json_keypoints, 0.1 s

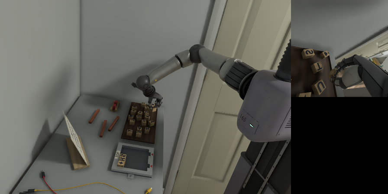R 261 -494 854, -5 -1 -100, -95 -31 5, 20, tips 13 22 104, 20 55 106, 6 55 106, -8 34 50. Base. Camera 681 500 1495, -30 -82 -48, -95 27 14
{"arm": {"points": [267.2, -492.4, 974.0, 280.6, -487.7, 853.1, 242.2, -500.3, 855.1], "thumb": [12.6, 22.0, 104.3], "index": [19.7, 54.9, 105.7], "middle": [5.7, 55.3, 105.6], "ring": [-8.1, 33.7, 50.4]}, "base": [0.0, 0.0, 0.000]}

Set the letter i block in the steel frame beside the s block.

{"arm": {"points": [273.8, -482.2, 984.3, 279.9, -478.8, 863.8, 256.8, -490.3, 865.1], "thumb": [13.6, 31.5, 102.2], "index": [19.2, 50.4, 104.3], "middle": [5.5, 51.1, 104.3], "ring": [-8.1, 34.2, 48.6]}}
